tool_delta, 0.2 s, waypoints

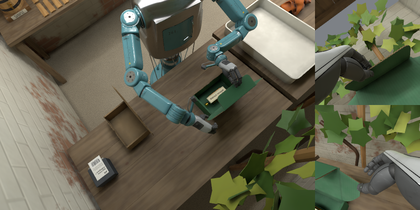R 158 914 257, 47 78 42, 60 6 -80, 36, tips 15 21 125, 21 72 125, 4 73 125. L 296 890 437, 38 46 -80, -29 88 37, 0, tips 16 -44 124, 22 -55 125, 6 -56 125. Base. Camera 1927, -11 93 36, 99 11 0

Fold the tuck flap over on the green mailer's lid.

R500500500t500500500i500500500m500500500 L501506497507499503500t501488495i499508497m499504498
